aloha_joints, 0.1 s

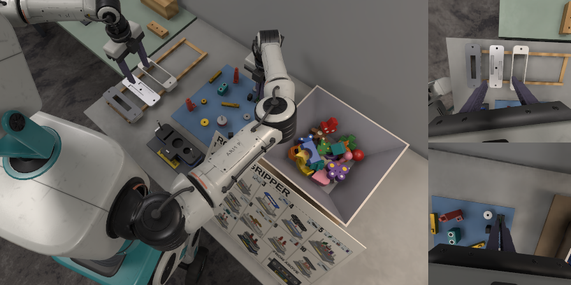R joints 87 28 -104 51 -82 76 -137, 609 -279 38, 0 0 -100, -35 -94 0, 5. L joints 104 29 -110 89 -77 77 -44, 500 139 132, 0 0 -100, 98 -18 0, 70. Torso joints 365. Base. Camera 17 -390 900, 37 21 -90, 36 -93 -7
[1.817, 0.507, -1.917, 1.560, -1.347, 1.352, -0.760, 0.55, 1.512, 0.493, -1.821, 0.891, -1.436, 1.323, -2.393, 0.04, 0.365, 0.000, 0.000, 0.000]

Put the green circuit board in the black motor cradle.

[1.817, 0.507, -1.917, 1.561, -1.347, 1.352, -0.760, 0.55, 1.520, 0.497, -1.819, 0.898, -1.435, 1.330, -2.390, 0.00, 0.365, 0.000, 0.000, 0.000]
